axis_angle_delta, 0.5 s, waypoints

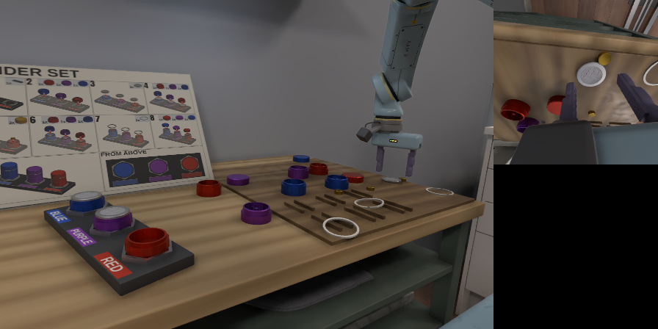R 557 -263 39, 0 0 -100, -95 -31 0, 56. Base. Camera 73 430 206, 83 -51 -21, -52 -85 2

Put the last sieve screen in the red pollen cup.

position: -0.1 0.0 -1.6; rotation: -0.75 -0.59 0.30 0.1
base: 0.0 0.0 0.0
